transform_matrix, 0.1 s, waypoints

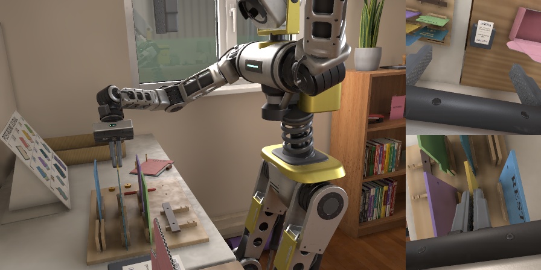R 507 -49 170, -1 57 -82, 100 1 0, 4. L 391 266 526, 0 0 -100, 0 100 0, 110. Base. Camera 494 909 504, -24 -93 -27, -97 26 -4
right matrix: -0.010 1.000 -0.005 0.507 0.820 0.011 0.572 -0.049 0.572 0.001 -0.820 0.170; gripper: 0.004
left matrix: -1.000 0.000 0.000 0.391 0.000 1.000 0.000 0.266 0.000 0.000 -1.000 0.526; gripper: 0.110
base: 0.000 0.000 0.000

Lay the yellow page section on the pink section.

right matrix: -0.008 1.000 -0.002 0.507 0.816 0.008 0.578 -0.056 0.578 0.003 -0.816 0.237; gripper: 0.000
left matrix: -1.000 0.000 0.000 0.391 0.000 1.000 0.000 0.265 0.000 0.000 -1.000 0.527
